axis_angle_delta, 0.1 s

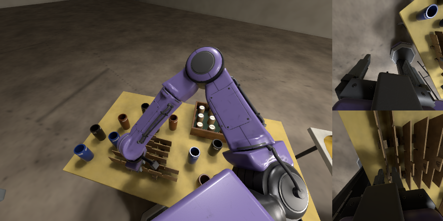R 348 -28 89, 0 0 -100, 70 -71 1, 24. L 379 377 302, 0 0 -100, 0 -100 0, 94. Base. Head -29 49. Camera 119 -38 701, 58 -32 -75, -48 -87 0

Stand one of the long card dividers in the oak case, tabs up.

right position: 0.0 0.0 -0.7; rotation: 0.81 -0.59 -0.09 0.1
left position: 0.0 0.0 0.0
base: 0.0 0.0 0.0
head: 0.1 0.0
